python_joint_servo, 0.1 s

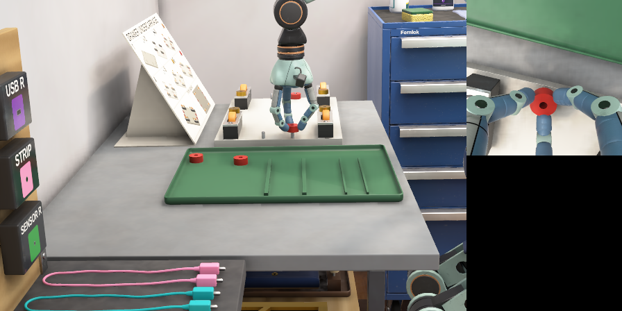R joints -8 19 111 -2 38 19, 428 62 811, 1 0 -100, 99 -17 0, 24, tips 0 -20 146, 17 10 146, -17 10 146. Torso joints 159. Base. Camera 217 1754 1238, 19 -94 -28, -98 -19 -4
arm.servo_j([-0.137, 0.339, 1.934, -0.040, 0.669, 0.332])
arm.gripper.move(0.024)
arm.move_thumb(0.000, -0.020, 0.146)
arm.move_index(0.017, 0.010, 0.146)
arm.move_middle(-0.017, 0.010, 0.146)
torso.move(0.159)
base.move(0.000, 0.000, 0.000)

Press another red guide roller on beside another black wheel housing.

arm.servo_j([-0.137, 0.350, 1.938, -0.040, 0.654, 0.332])
arm.gripper.move(0.009)
arm.move_thumb(0.000, -0.012, 0.143)
arm.move_index(0.008, 0.004, 0.141)
arm.move_middle(-0.009, 0.004, 0.141)
